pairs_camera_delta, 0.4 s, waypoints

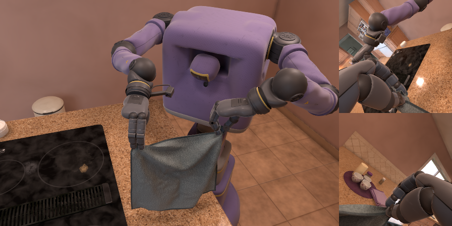R -75 71 638, -8 99 9, -6 9 -99, 0, tips 18 33 107, 26 44 107, 7 44 107. L 133 40 699, -20 78 59, 96 27 -2, 0, tips 17 -32 107, 26 -44 107, 7 -44 107. Camera 732, 3 -81 -58

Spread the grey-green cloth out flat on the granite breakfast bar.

R: position x=-6 y=+20 z=+33 rotation rx=+0.7 ry=+0.1 rz=+0.2 thumb thumb_x=+2 thumb_y=+27 thumb_z=-12 index index_x=+0 index_y=-16 index_z=-9 middle middle_x=+0 middle_y=-9 middle_z=-5 | L: position x=-7 y=+20 z=+32 rotation rx=+0.1 ry=+0.4 rz=-0.1 thumb thumb_x=+3 thumb_y=-26 thumb_z=-11 index index_x=+0 index_y=+17 index_z=-10 middle middle_x=+0 middle_y=+10 middle_z=-6
